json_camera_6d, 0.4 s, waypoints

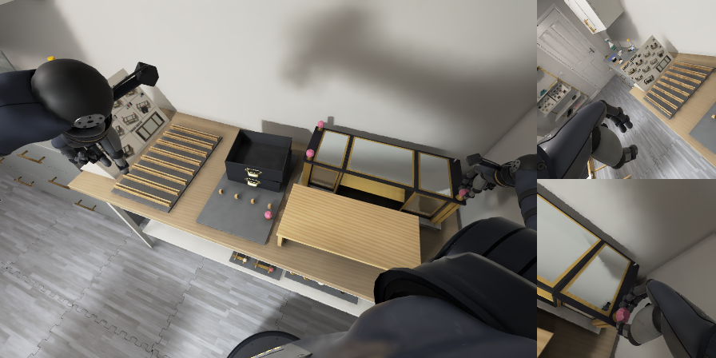R 618 41 757, -4 69 73, 43 -64 63, 20, tips 15 30 124, 24 65 125, 6 65 125, -10 40 63, -21 39 57. L -297 -31 472, 0 62 78, 82 45 -35, 29, tips 15 -25 124, 24 -68 125, 7 -69 125, -10 -40 66, -21 -39 60. Base. Head -25 52. Camera 827, 0 -62 -79
{"right": {"position": [0.618, 0.041, 0.757], "rotation": [-0.901, -0.342, 0.267, 0.431, -0.643, 0.633], "gripper": 0.020, "thumb": [0.015, 0.030, 0.124], "index": [0.024, 0.065, 0.125], "middle": [0.006, 0.065, 0.125], "ring": [-0.010, 0.040, 0.063], "little": [-0.021, 0.039, 0.057]}, "left": {"position": [-0.297, -0.031, 0.472], "rotation": [0.567, -0.645, 0.512, 0.824, 0.446, -0.350], "gripper": 0.029, "thumb": [0.015, -0.025, 0.124], "index": [0.024, -0.068, 0.125], "middle": [0.007, -0.069, 0.125], "ring": [-0.010, -0.040, 0.066], "little": [-0.021, -0.039, 0.060]}, "base": [0.000, 0.000, 0.000], "head": [-0.442, 0.907]}

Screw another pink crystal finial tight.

{"right": {"position": [0.617, 0.041, 0.758], "rotation": [-0.299, -0.753, 0.586, 0.949, -0.170, 0.266], "gripper": 0.004, "thumb": [0.018, 0.056, 0.114], "index": [0.022, 0.050, 0.120], "middle": [0.005, 0.052, 0.120], "ring": [-0.010, 0.040, 0.059], "little": [-0.021, 0.040, 0.053]}, "left": {"position": [-0.297, -0.031, 0.472], "rotation": [0.567, -0.645, 0.512, 0.824, 0.446, -0.351], "gripper": 0.029, "thumb": [0.015, -0.025, 0.124], "index": [0.023, -0.068, 0.125], "middle": [0.006, -0.068, 0.125], "ring": [-0.010, -0.040, 0.065], "little": [-0.021, -0.039, 0.060]}, "base": [0.000, 0.000, 0.000], "head": [-0.442, 0.907]}
